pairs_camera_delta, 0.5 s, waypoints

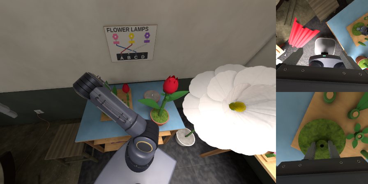R -262 152 858, 0 66 75, 73 -51 45, 35. L -440 107 262, 0 67 75, 57 -61 55, 110. Base. Head -55 48. Camera 805, 0 -66 -75

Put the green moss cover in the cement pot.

R: position x=+59 y=-66 z=-44 rotation rx=+0.0 ry=+7.7 rz=+8.7 grip=-9 | L: position x=+0 y=+0 z=+0 rotation rx=+0.0 ry=-0.1 rz=+0.1 | base forward=+0 left=+0 turn_left=+0.0
